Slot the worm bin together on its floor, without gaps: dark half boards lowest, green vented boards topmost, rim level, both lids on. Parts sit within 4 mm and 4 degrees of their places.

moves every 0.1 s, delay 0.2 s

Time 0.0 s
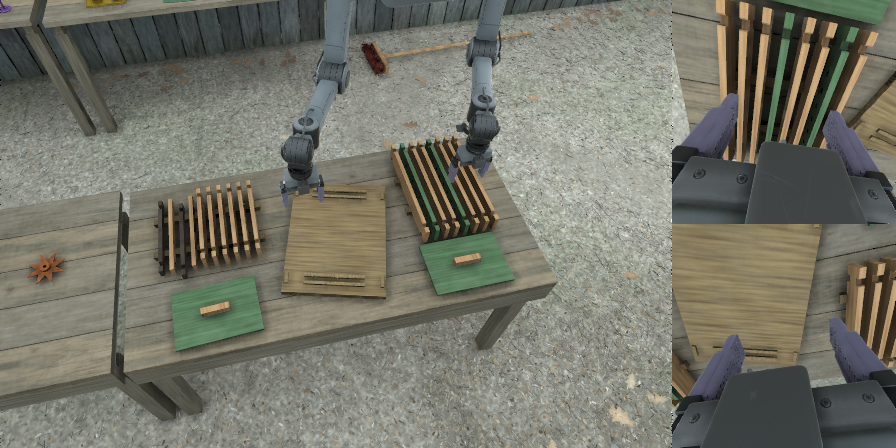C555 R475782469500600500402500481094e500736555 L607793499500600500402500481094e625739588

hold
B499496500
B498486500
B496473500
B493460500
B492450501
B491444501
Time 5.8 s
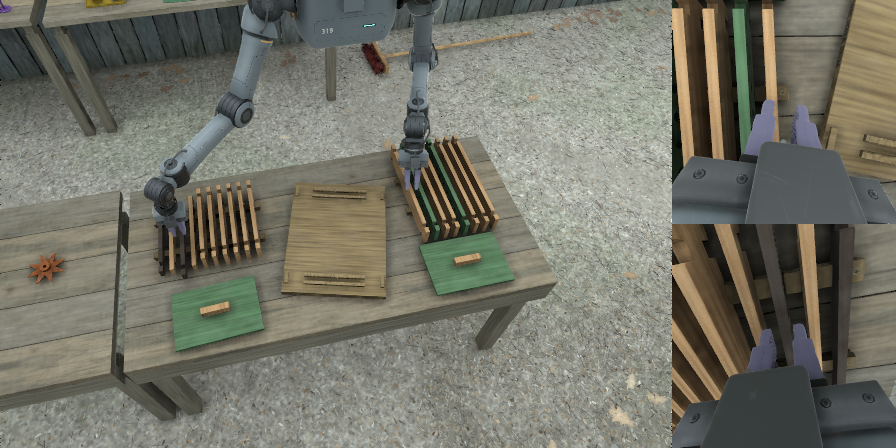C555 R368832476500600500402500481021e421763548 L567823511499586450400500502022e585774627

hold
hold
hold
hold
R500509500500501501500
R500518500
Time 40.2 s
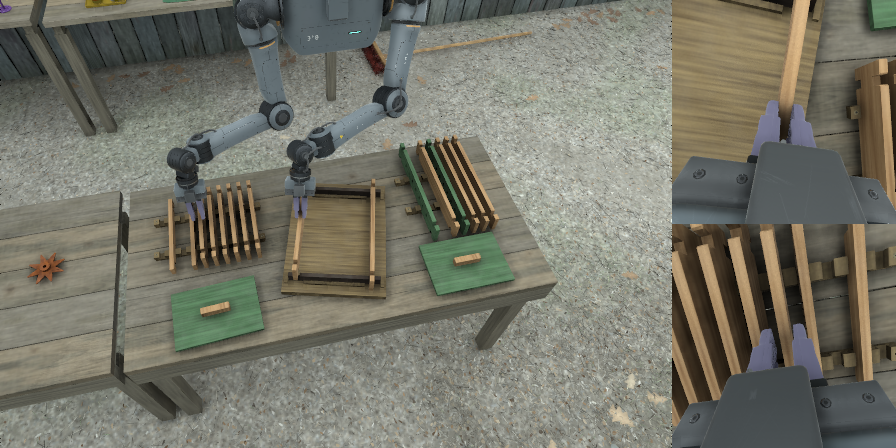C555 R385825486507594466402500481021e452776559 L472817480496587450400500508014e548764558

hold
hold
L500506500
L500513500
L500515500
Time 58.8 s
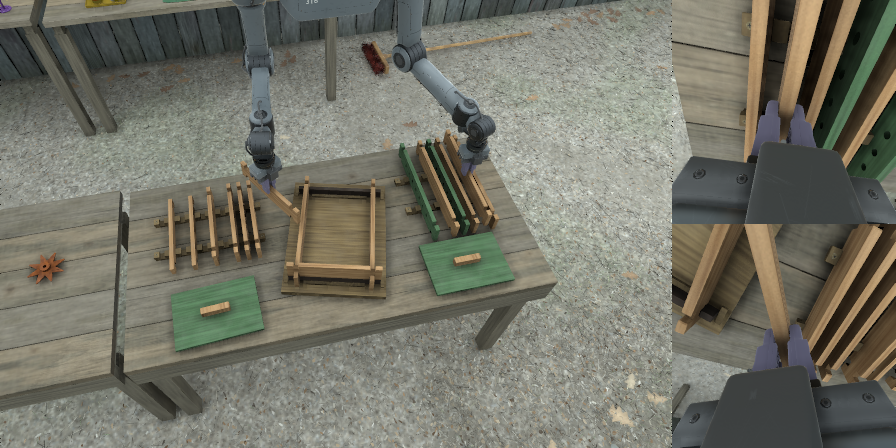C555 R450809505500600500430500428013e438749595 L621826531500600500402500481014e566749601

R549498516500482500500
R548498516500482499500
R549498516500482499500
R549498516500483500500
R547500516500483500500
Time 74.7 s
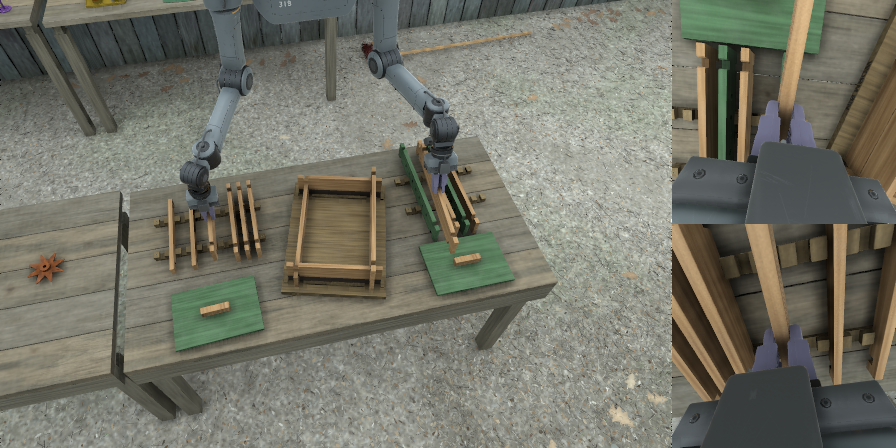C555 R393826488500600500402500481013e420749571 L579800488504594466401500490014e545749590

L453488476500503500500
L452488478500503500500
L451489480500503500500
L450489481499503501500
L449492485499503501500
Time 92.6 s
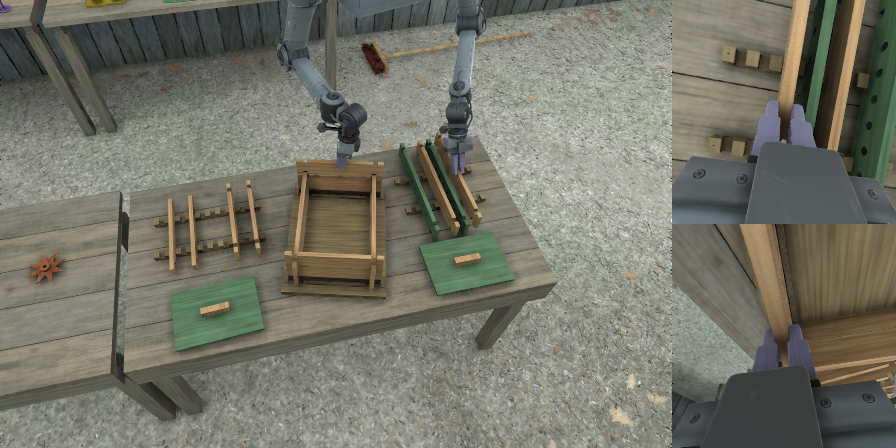C555 R504803522482598501492500400013e466745597 L612824530510587451402500481014e625744640

R500506500
hold
hold
R500502500500500500510
hold
hold
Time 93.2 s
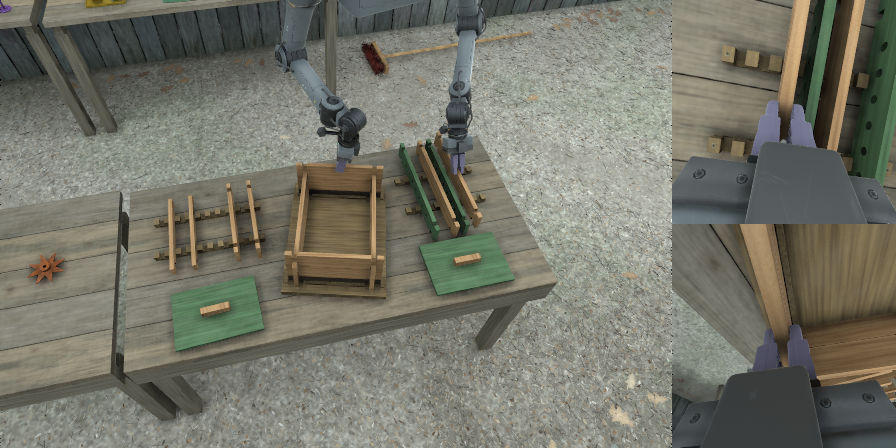C555 R504806522482598501492500400013e465745596 L612824530510587451402500481014e625744640

hold
R500500500
hold
hold
R500489500 L500489500
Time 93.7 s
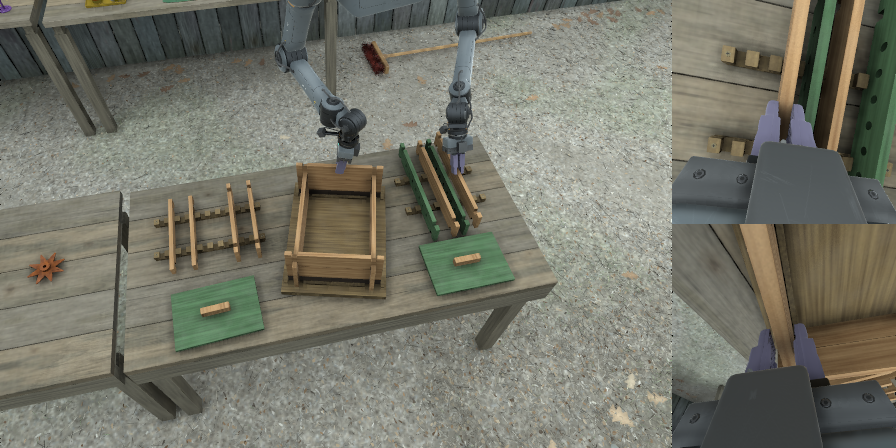C555 R504807522482598501492500400023e465745596 L612824530510587451402500481014e625744640

R500478499 L500478499
R501471497499501499500 L500469499e508496506
R500469491499502499500 L498466497
R500478477499505497500 L493473493
R500490465498507496500 L490483489499499500500
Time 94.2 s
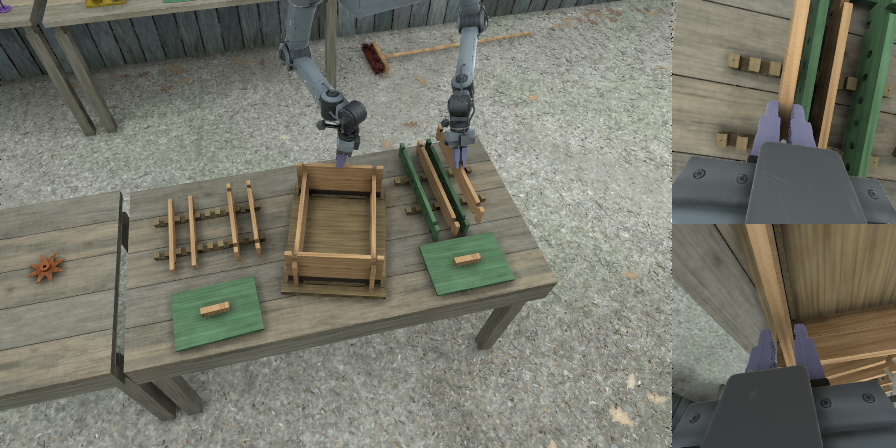C555 R504795521484599500491499400023e471746599 L612812530510587451402500480014e628743642

R500497474498505497500 L493492491e510498489
L497497496e523493488
L501500501e526490488
R500501497500501500500 L499499499500500500500e522491487
R498503477498505497500 L487492486500498500500e507499480
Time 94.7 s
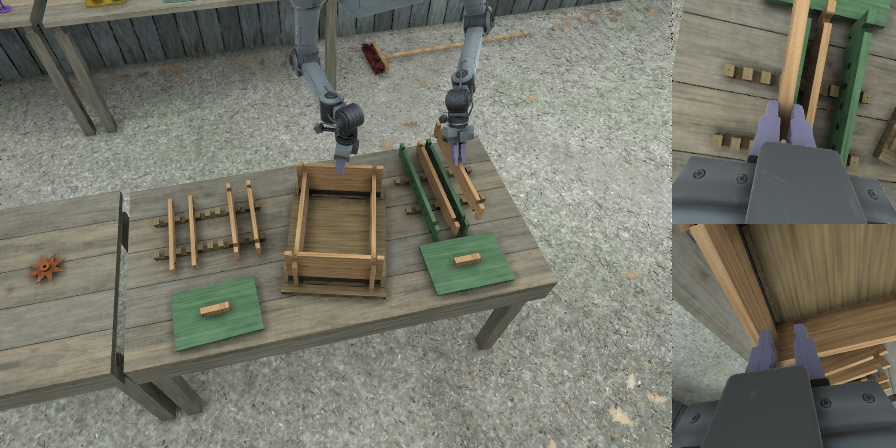C555 R504793511488599499484497401023e477748594 L609807527510586451402500479014e635740636

R499506457497509494500 L475485473500497500500e490507470
R498507447496512492500 L467481465500496500500e482509463
R497508446496513492500 L466480465500496500500e482507459
R497509449496514492500 L467480466500496500500
R496509449495514491500 L467480465499496500500
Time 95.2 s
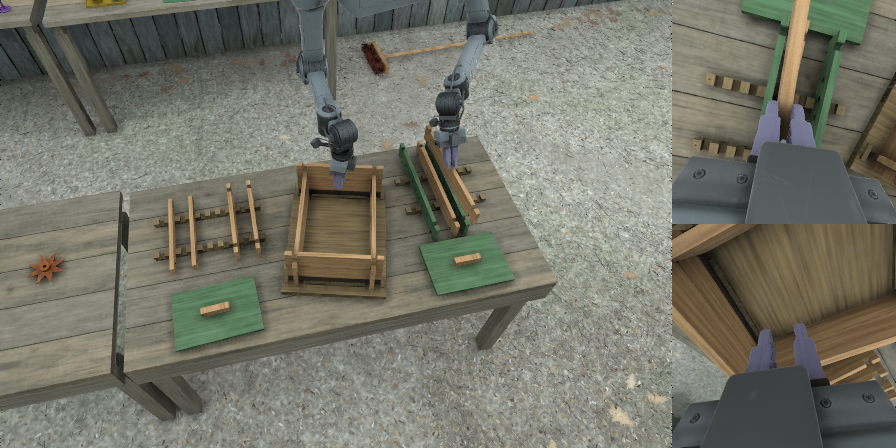C555 R503796490498600496467495406023e486749580 L596800513513586452403500474014e631743620

R494509451495514491500 L466480465499496500500
R494510454495515491500 L466481465500496500500
R493510459495515491500 L466481465500496500500
R492509463495515491500 L466482465500496500500
R491509467495514491500 L466485465500496500500
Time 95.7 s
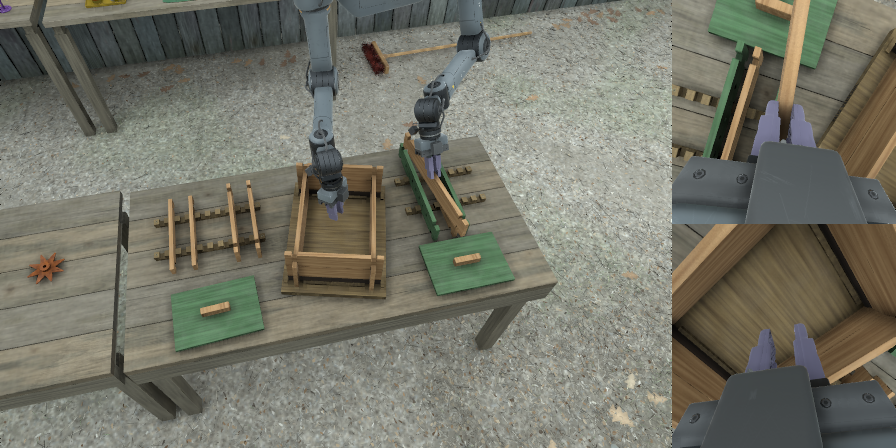C555 R499801464513598486442496419023e494748562 L577789495518586453406500466014e618741596

R491509471495513491500 L466488465500496500500
R493507479496511493500 L465493465499496500500
R495504487497507496500 L467497466499497500500
R498502494 L475501474500498500500
R499500498500501500500 L483503483500498501500e479486483
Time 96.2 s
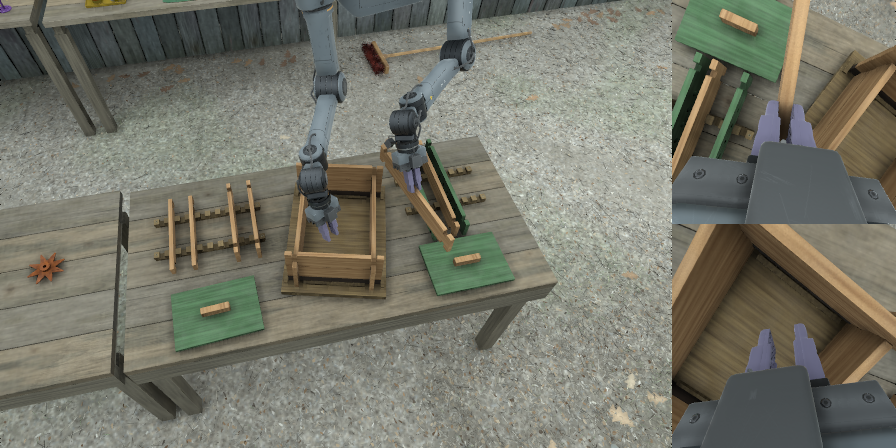C555 R495805450522594475425500434023e498745553 L558784476522586454409501459014e597732575

R500500500500501500500 L492502493
L499500498
hold
hold
hold
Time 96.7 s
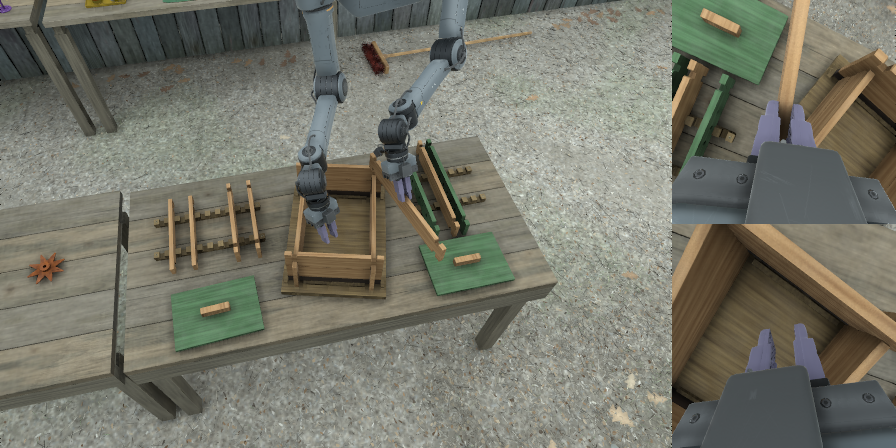C555 R495806450522594474424499435023e498745553 L553785471522586454410500457014e591729571

hold
L500500500
Le504497496
Le508496494
Le508496494
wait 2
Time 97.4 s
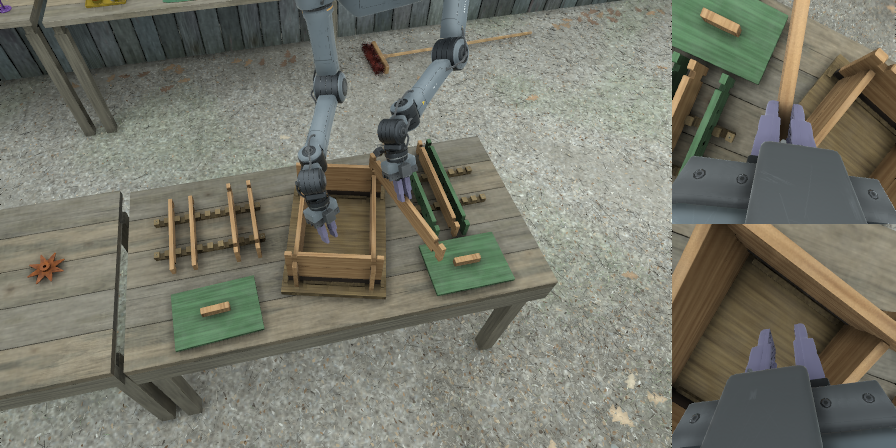C555 R495806450522594474424499435023e498745553 L553785471522586454410500457014e594727569

hold
B500499498
B500498489
B500497475
B500496461
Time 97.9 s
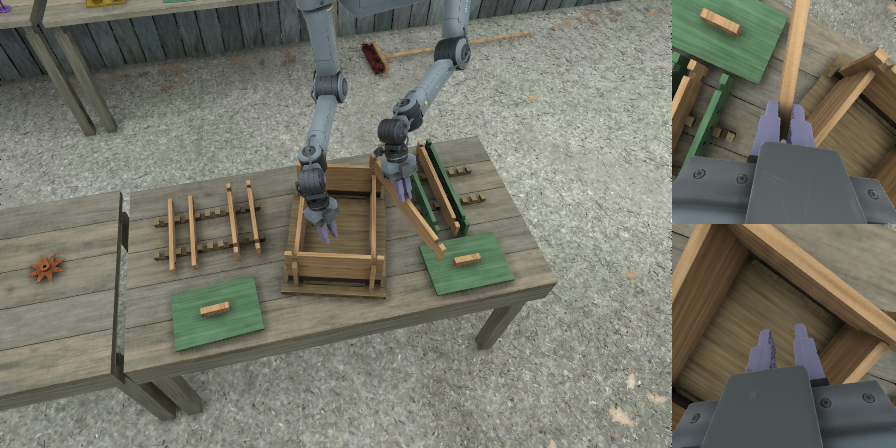C555 R494806450522594474424500435023e497745553 L552785471521586454409500458014e593727568

B500494449
B500492440
B500491433
B500491428
B500492428
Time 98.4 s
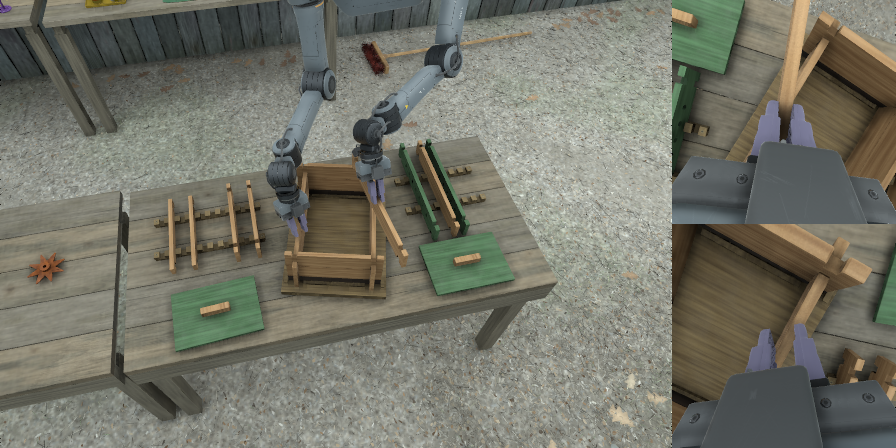C555 R463805459517594470414499450023e483745561 L524785469513586451403500475014e580727556

B500492430
B500492436
B500493444
B500494455
B500496467
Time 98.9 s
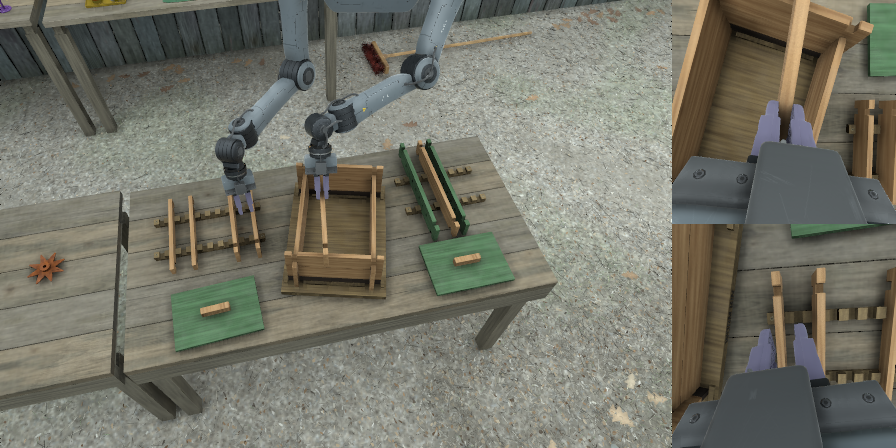C555 R421805483508594467403500474023e468745575 L482785476500586449400500501014e560727546

B500498481
hold
hold
hold
hold
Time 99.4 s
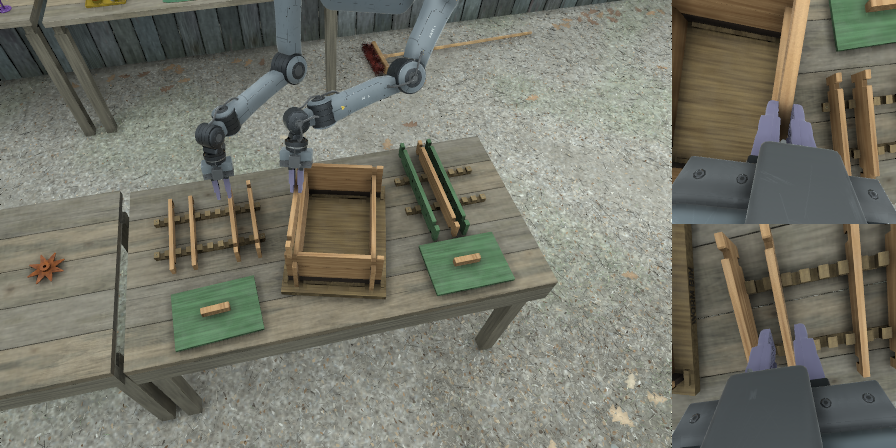C555 R409806493506594466402500482023e464745579 L470785481495586450400500509014e555727544

hold
L502506499500499500500
L504513497
L503515498500499500500
L501512500
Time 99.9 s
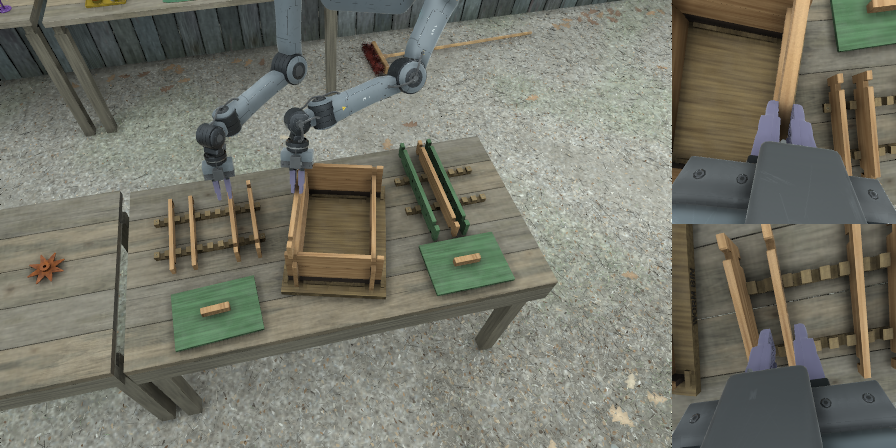C555 R409806492506594466402499482023e464745579 L471787480496586450400500508014e555727544

L500512500
L500513500
L500512500
L500510501
L500506500
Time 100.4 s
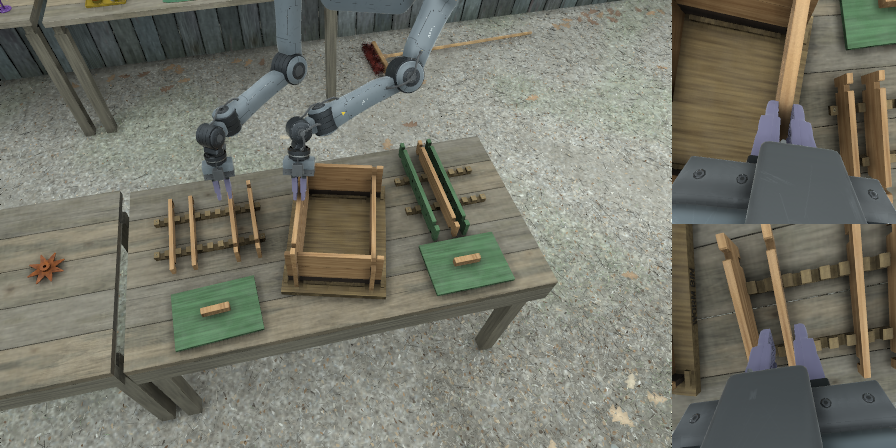C555 R409806492506594466402499482023e464745579 L471795480496586450400500508014e553727545

hold
hold
L501502500500500500510
hold
hold
hold
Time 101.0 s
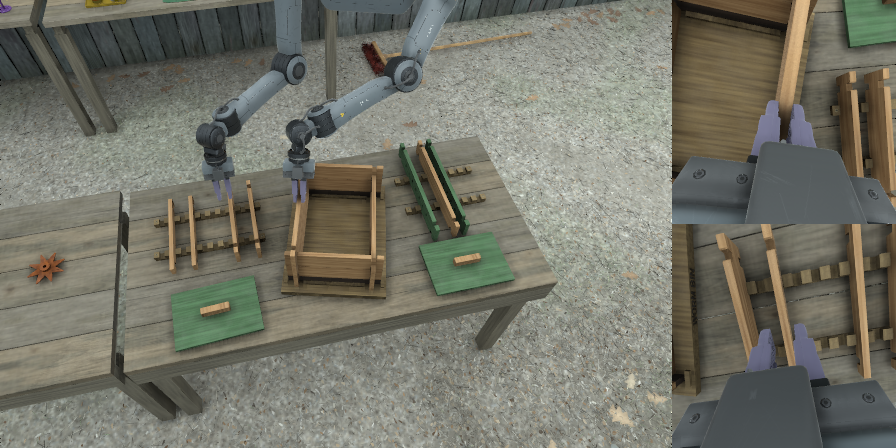C555 R409806492506594466402499482023e464745579 L471796480496586450400500508014e552727545

R500501500 L500498500
R501510499 L500489500
R501520499 L501478500
R502531498500499500500 L505473502
R502537497 L512474505501499500500
